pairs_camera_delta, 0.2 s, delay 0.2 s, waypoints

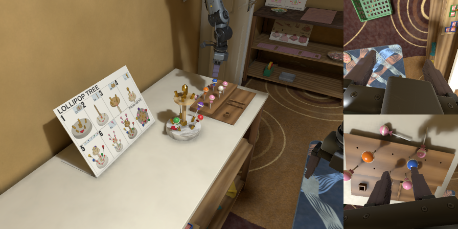R 226 -219 1460, -8 78 62, 18 -60 78, 40. L 373 162 655, -1 82 57, -68 -42 60, 94. Base. Camera 814, 1 -82 -57

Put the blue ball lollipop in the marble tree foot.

R: position x=+7 y=+2 z=+38 rotation rx=-1.5 ry=+1.0 rz=-0.5 | L: position x=+0 y=+0 z=+0 rotation rx=+0.0 ry=+0.0 rz=+0.0 | base forward=+0 left=+0 turn_left=+0.1
